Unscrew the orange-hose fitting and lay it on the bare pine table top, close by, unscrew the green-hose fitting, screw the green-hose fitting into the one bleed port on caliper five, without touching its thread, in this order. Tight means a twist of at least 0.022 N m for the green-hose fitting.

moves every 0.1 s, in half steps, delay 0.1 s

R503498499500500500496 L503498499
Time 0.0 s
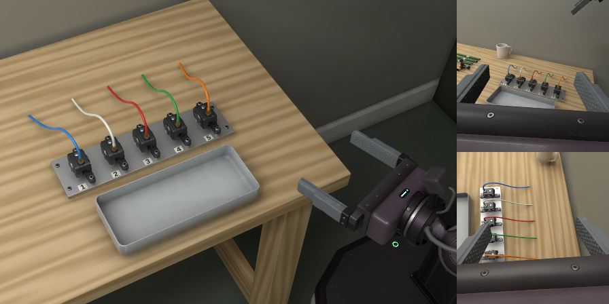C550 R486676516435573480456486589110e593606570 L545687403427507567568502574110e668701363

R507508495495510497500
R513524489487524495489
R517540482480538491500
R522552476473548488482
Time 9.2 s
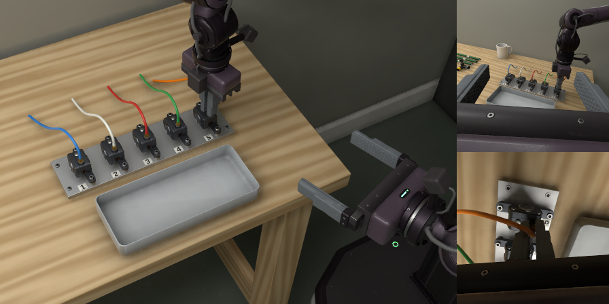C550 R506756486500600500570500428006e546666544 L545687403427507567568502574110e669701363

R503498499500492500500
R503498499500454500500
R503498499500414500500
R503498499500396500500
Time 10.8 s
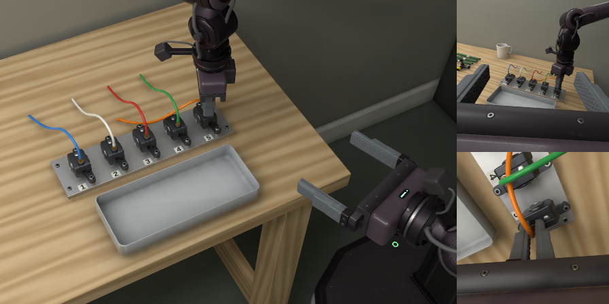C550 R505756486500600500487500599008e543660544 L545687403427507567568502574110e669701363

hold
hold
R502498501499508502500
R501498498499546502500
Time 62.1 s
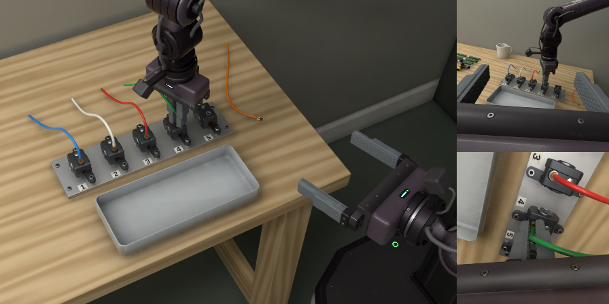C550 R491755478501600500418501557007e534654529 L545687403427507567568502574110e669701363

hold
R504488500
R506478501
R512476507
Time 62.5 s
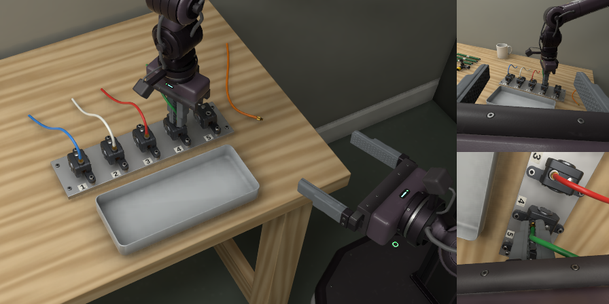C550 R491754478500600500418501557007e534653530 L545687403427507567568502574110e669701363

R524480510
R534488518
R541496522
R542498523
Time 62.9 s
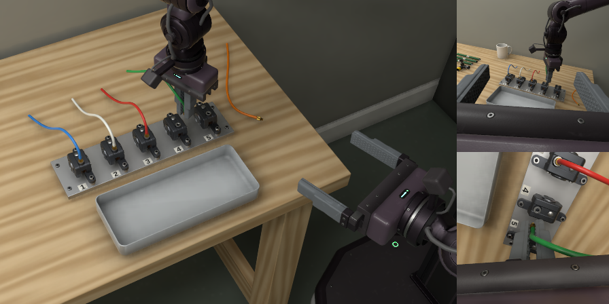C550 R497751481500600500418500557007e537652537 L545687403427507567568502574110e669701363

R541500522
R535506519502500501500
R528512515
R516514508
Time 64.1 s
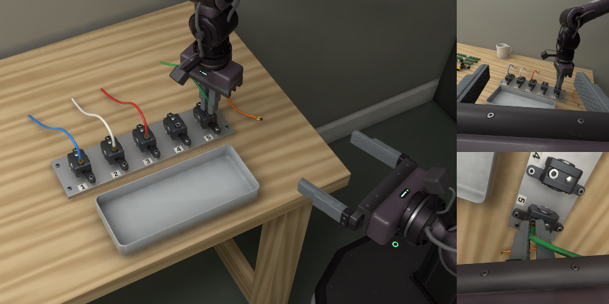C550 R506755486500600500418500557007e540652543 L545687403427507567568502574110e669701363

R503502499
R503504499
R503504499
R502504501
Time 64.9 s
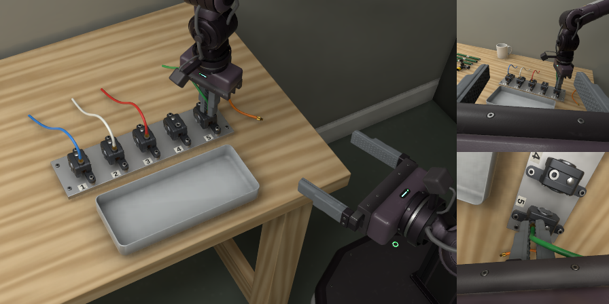C550 R506756486500600500418500557007e540653542 L545687403427507567568502574110e669701363

R503500499499592502500
R503500499500606500500e501508498
R503500499500608500500
R502500501500610500500
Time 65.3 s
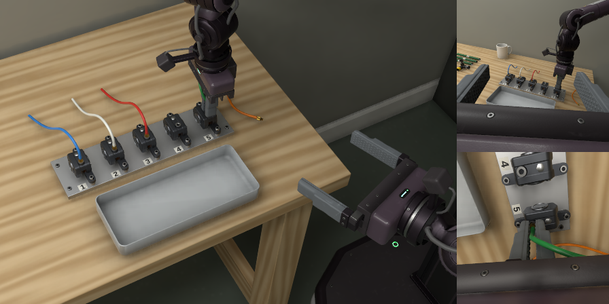C550 R506756486500600500480500598007e541655543 L545687403427507567568502574110e669701363

R502500501499610502500
R502500501499608502500
R502500501500608500500e499504497
R502500501500608500500
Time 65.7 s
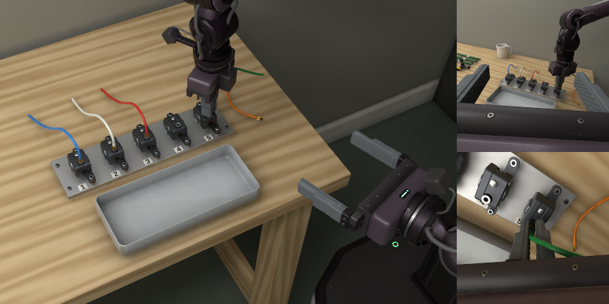C550 R506756486499600500560500580007e542656543 L545687403427507567568502574110e669701363

R502500501500608500500
R502500501500608500500
R502500501500608500500
R504500502499608502500
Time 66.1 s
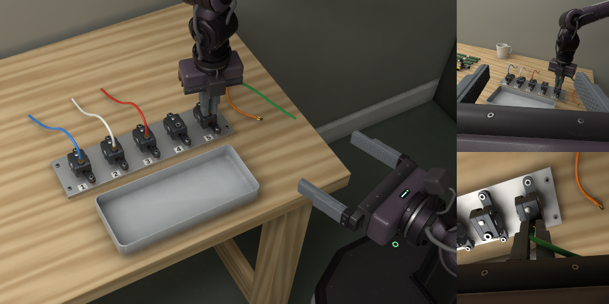C550 R506756486500600500600500510007e542659543 L545687403427507567568502574110e669701363

R504500502499608502500
R504500502498606499500
R504500502498600499517e498506495
R504500502500562500500
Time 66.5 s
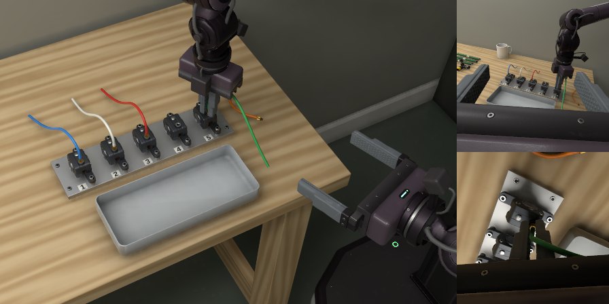C550 R506756486499600500576500435007e543661544 L545687403427507567568502574110e669701363

R504500502500520500500
hold
hold
hold
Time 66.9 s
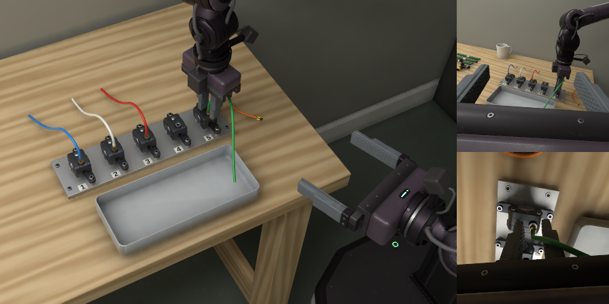C550 R506756486500600500569500428024e543661544 L545687403427507567568502574110e669701363

R501498498500492500500
R501498498500454500500
R503498499500412500500
R503496499500396500500
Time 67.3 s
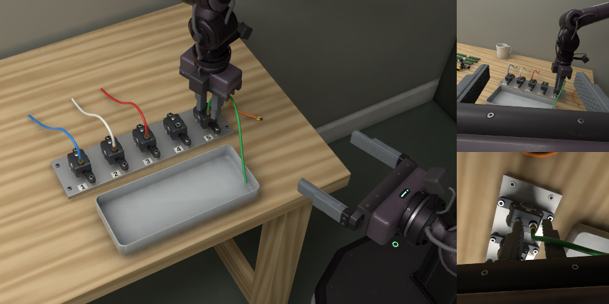C550 R506757486500600500590500457024e543660544 L545687403427507567568502574110e669701363

R503498499502394501500
R504498502502392501500
R503498499500392500500e492488494
R503498499500392500500
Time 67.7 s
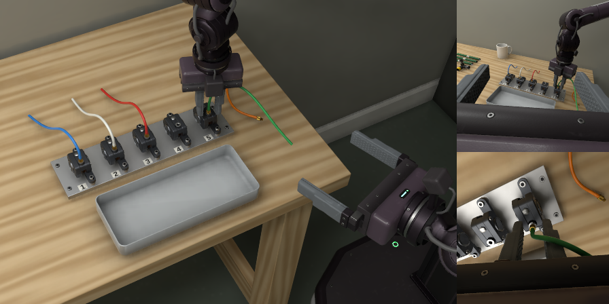C550 R506757486500600500593500537024e542658543 L545687403426507567568502574110e669701363

R503498499500392500500
R502498501500392500500
R502498501500394500500
R502498501500394500500
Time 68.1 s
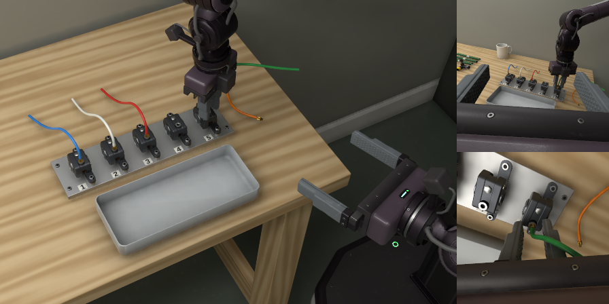C550 R506756486500600500535500594024e541656543 L545687403427507567568502574110e669701363

R503498499500392500500e491486491
R501498498499392502500
R503498499500400500500
R504498502502438501500
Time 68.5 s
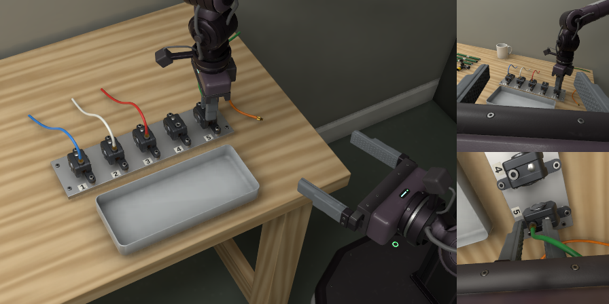C550 R506756486500600500456500590024e540654542 L545687403427507567568502574110e669701363

R503498499
hold
hold
hold
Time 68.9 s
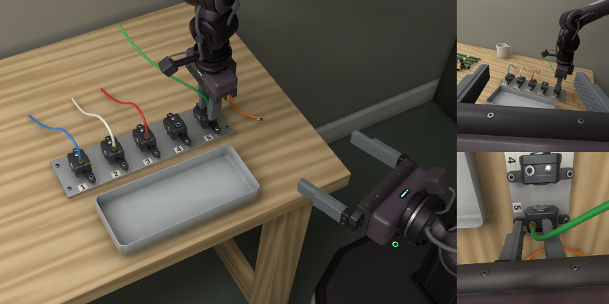C550 R506756486499600500448499586024e540653542 L545687403427507567568502574110e669701363

hold
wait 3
R502498501500500500476
hold
hold
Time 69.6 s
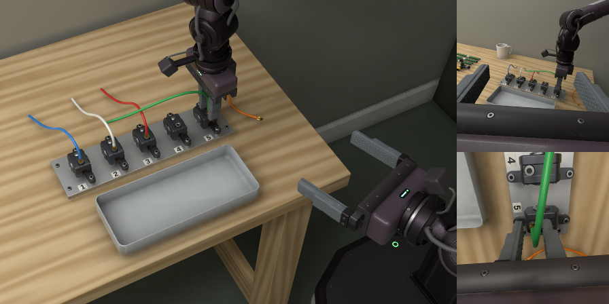C550 R506756486500600500449499586024e540654542 L545687403427507567568502574110e669701363

hold
hold
hold
hold
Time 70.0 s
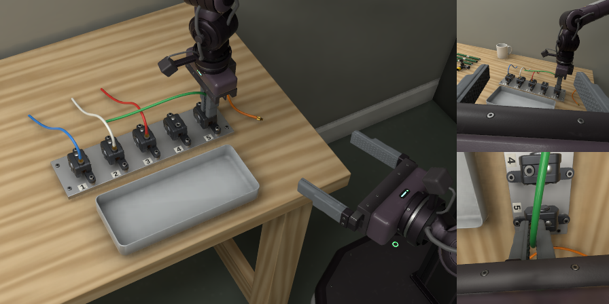C550 R506756486500600500449499586007e540653542 L545687403427507567568502574110e669701363

hold
R503498499500520500500
R503498499500564500500
R503498499500596500500
R502498501499606502500
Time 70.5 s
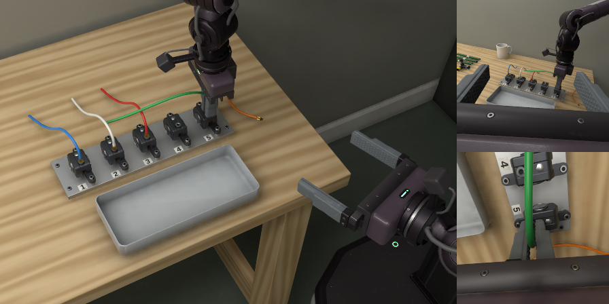C550 R506756486500600500479500598007e541655543 L545687403427507567568502574110e669701363

R502498501499608502500
R502498501500608500500
R502498501500608500500e498506495
R502498501500606500500
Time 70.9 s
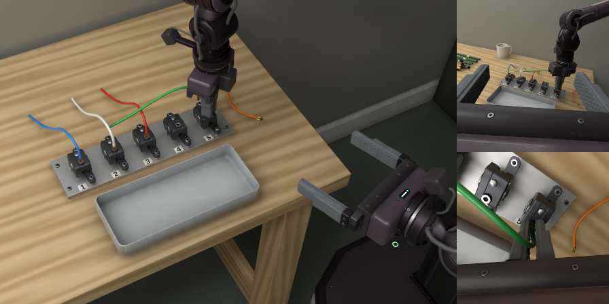C550 R506756486500600500558500581007e542657543 L545687403426507567568502574110e669701363

R502498501500608500500
R502498501499608502500
R502498501499608502500
R504498502500608500500
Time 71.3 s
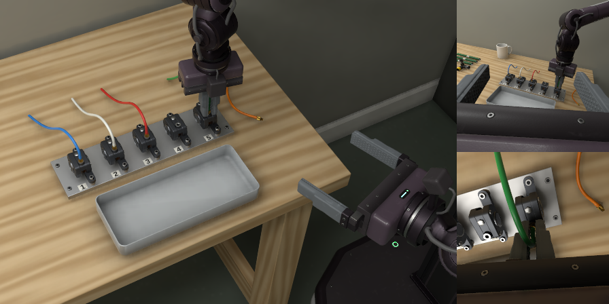C550 R506756486499600500599501512007e543659544 L545687403427507567568502574110e669701363

R504498502500606500500e498506495
R504498502500606500500
R504498502500586500517
R504498502500544500500
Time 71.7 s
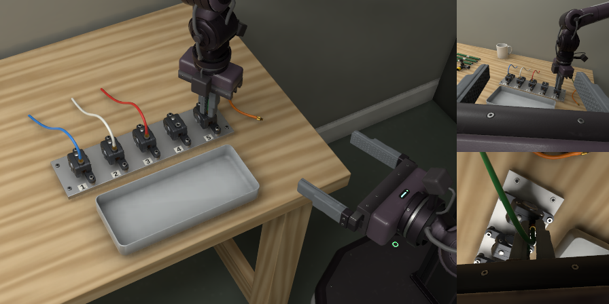C550 R506756486500600500577501436007e543661544 L545687403427507567568502574110e669701363

hold
hold
hold
R503498499
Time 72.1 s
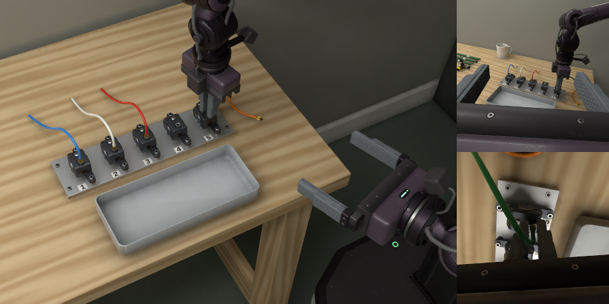C550 R506756486500600500569500428023e543661544 L545687403427507567568502574110e669701363

R501498498500478500500
R501498498500436500500
R503498499500404500500
R503498499500394500500
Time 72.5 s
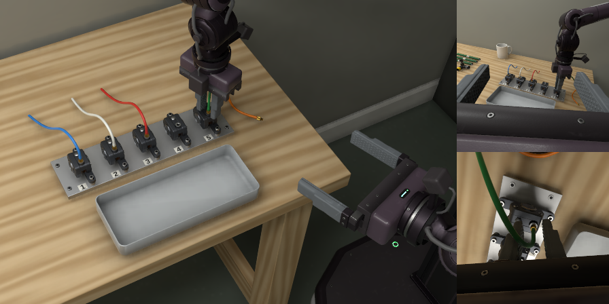C550 R506757486500600500589500454024e543660544 L545687403427507567568502574110e669701363

R503498499500392500500
R504498500500392500500e492488494
R503498499500392500500
R503498499500392500500
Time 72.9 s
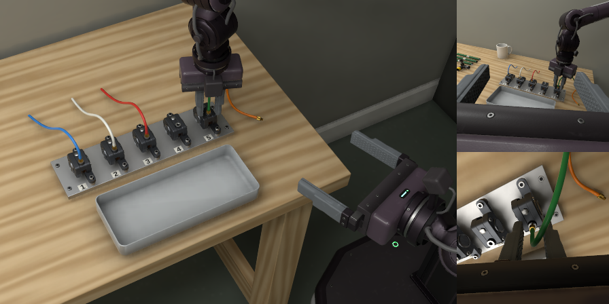C550 R506756486500600500594500535024e542658543 L545687403426507567568502574110e669701363

R503498499500392500500
R502498501499392502500
R504498502502394501500
R503498499502394501500e491488491
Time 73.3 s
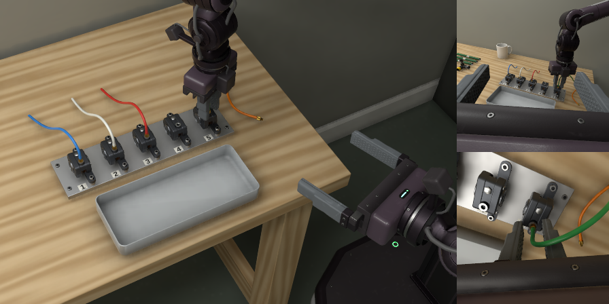C550 R506757486500600500537500593024e541656543 L545687403427507567568502574110e669701363

R501498498500392500500
R501498498500392500500
R503498499500414500500
R504498502500458500500
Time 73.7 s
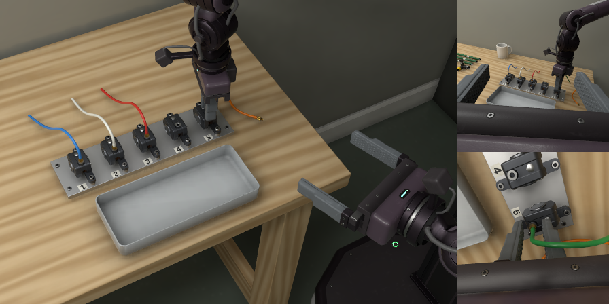C550 R506757486500600500458500591024e540654542 L545687403427507567568502574110e669701363

R502498501
hold
R503498499500500500500
hold
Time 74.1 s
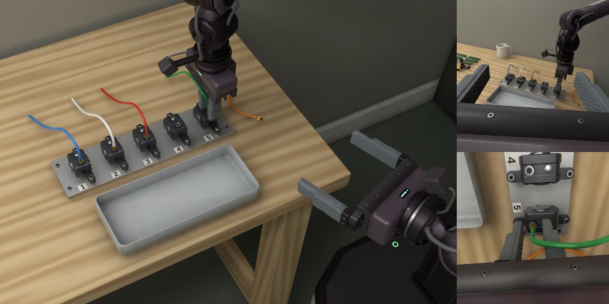C550 R506757486500600500449500586024e540654542 L545687403427507567568502574110e669701363

hold
R502498501500500500476
hold
hold
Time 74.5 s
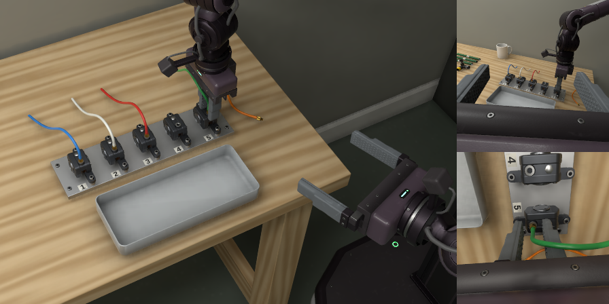C550 R506757486500600500448500586023e540654542 L545687403427507567568502574110e669701363

hold
hold
hold
R503498499500504500500
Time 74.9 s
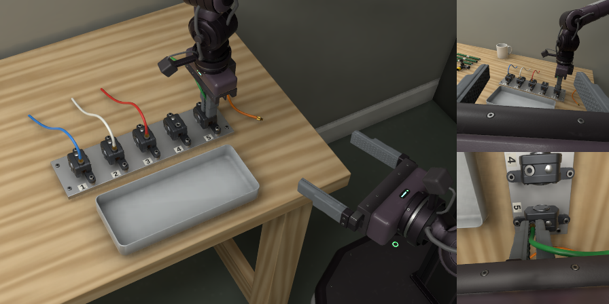C550 R506757486500600500448500586006e540654542 L545687403427507567568502574110e669701363

R503498499499538502500
R503498499499580502500
R503498499500602500500
R502498501500606500500
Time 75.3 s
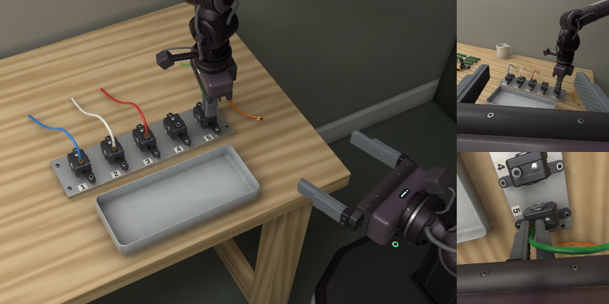C550 R506757486500600500487500599006e541655543 L545687403427507567568502574110e669701363

R502498501500606500500e499504497
R502498501500608500500
R502498501500608500500
R502498501500608500500
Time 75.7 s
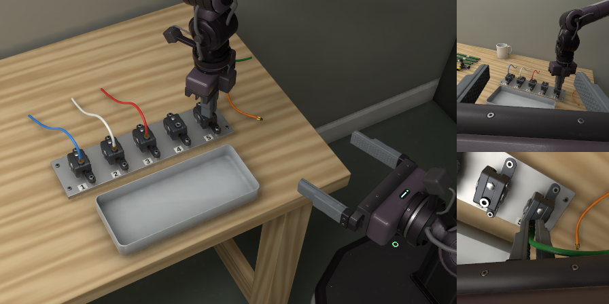C550 R506757486500600500565500576006e542657543 L545687403426507567568502574110e669701363

R502498501500608500500
R502498501499608502500
R504498502499608502500
R504498502500608500500e501506498
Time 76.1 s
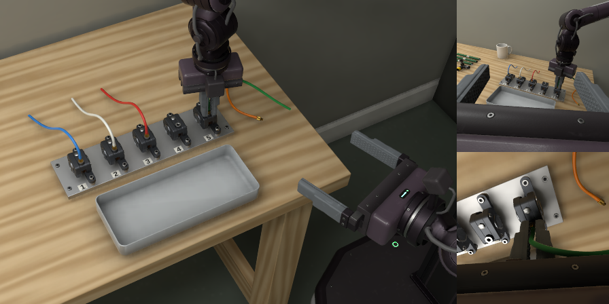C550 R506757486499600500600501503006e543660544 L545687403427507567568502574110e669701363

R504498502500606500500
R504498502500604500517
R504498502500570500500
R504498502500526500500
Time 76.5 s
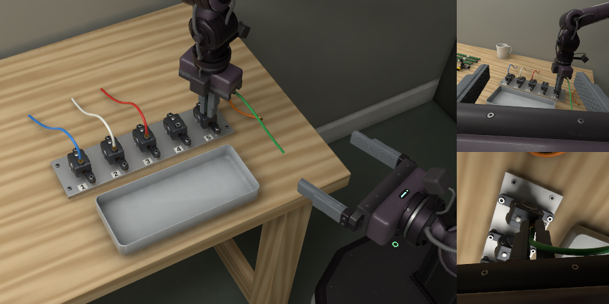C550 R505757486499600500573500432006e543661544 L545687403427507567568502574110e669701363

hold
R503498499500500500500
hold
R503498499500496500500
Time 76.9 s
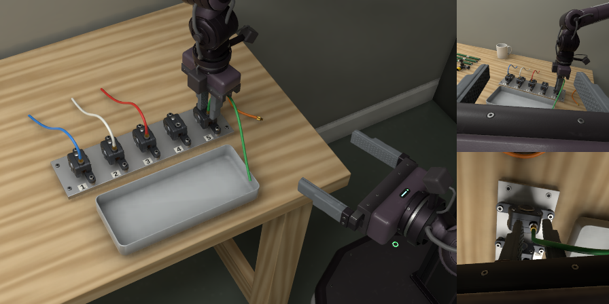C550 R506757486500600500569500428023e544661544 L545687403427507567568502574110e669701363

R503498499500462500500
R503498499500418500500
R503498499500398500500
R502498501502394501500e490486493
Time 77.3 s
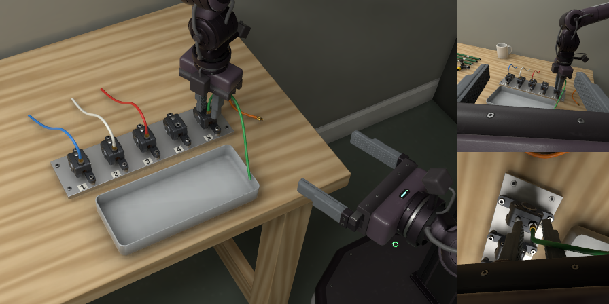C550 R506757486500600500593500462023e543660544 L545687403426507567568502574110e669701363

R502498501502392501500
R503498499500392500500
R503498499500392500500
R503498499500392500500
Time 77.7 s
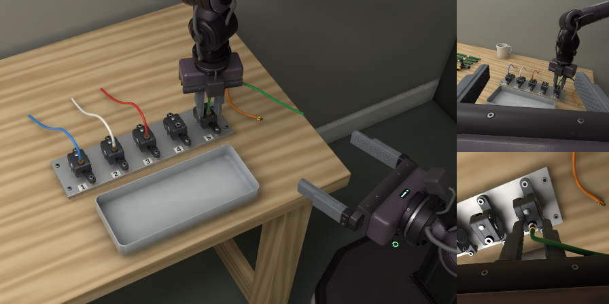C550 R506757486500600500590500543024e542658543 L545687403426507567568502574110e669701363

R503498499500392500500
R503498499500392500500
R502498501500392500500
R502498501500394500500e492484494
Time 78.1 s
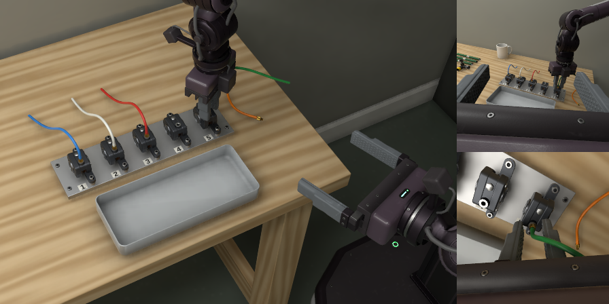C550 R506757486500600500529500596024e541656543 L545687403427507567568502574110e669701363

R503498499500394500500
R503498499500394500500
R502498501500430500500
R502498501499474502500
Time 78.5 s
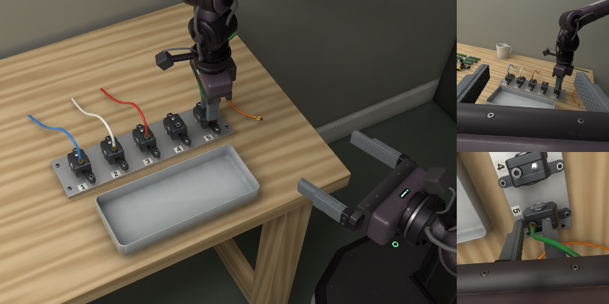C550 R506757486500600500453500588024e540654542 L545687403427507567568502574110e669701363

hold
hold
hold
R503498499
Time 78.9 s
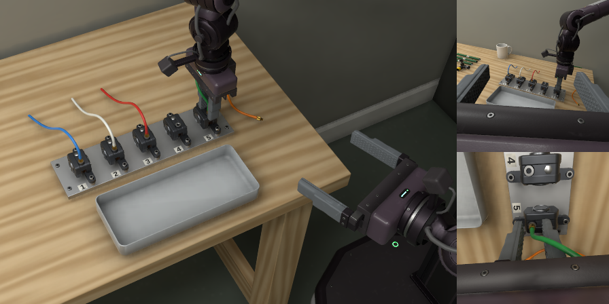C550 R506757486499600500448500586024e541654543 L545687403427507567568502574110e669701363

hold
hold
hold
hold
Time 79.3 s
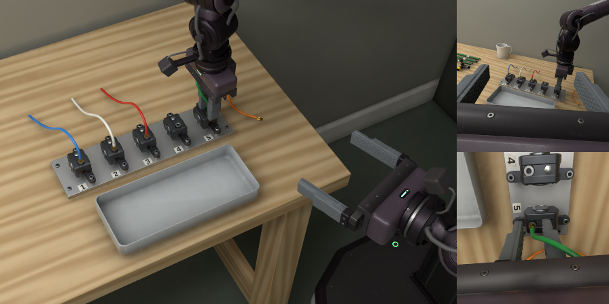C550 R506757486500600500448500586024e541654543 L545687403427507567568502574110e669701363

hold
R503498499500500500476
hold
hold
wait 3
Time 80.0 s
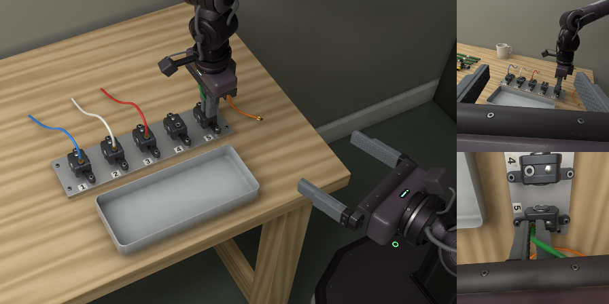C550 R506757486500600500448500586007e540654543 L545687403427507567568502574110e669701363

R503498499502504501500
R503498499500542500500
R503498499500584500500
R502498501500604500500
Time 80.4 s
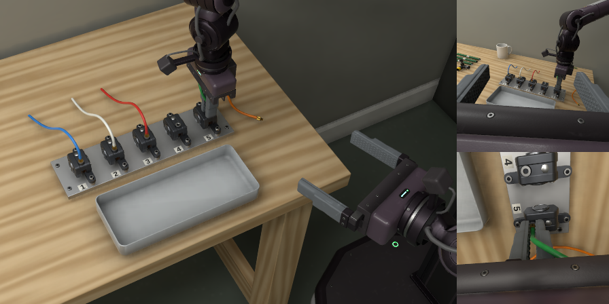C550 R506757486500600500470500595007e541655543 L545687403427507567568502574110e669701363

R502498501500608500500
R502498501500606500500
R502498501500606500500
R502498501500608500500e499504497
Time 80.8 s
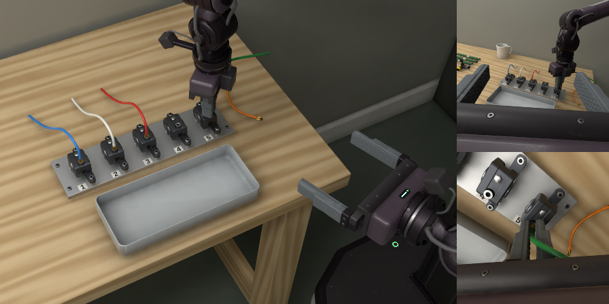C550 R506757486500600500549500587007e542657543 L545687403426507567568502574110e669701363

R502498501499608502500
R502498501500608500500
R502498501500608500500
R504498502500606500500
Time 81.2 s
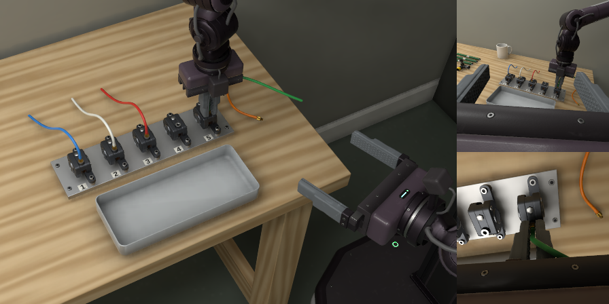C550 R506757486500600500598500522007e542659544 L545687403427507567568502574110e669701363

R504498502500602500500
R504498502500566500500
R504498502500522500500
hold
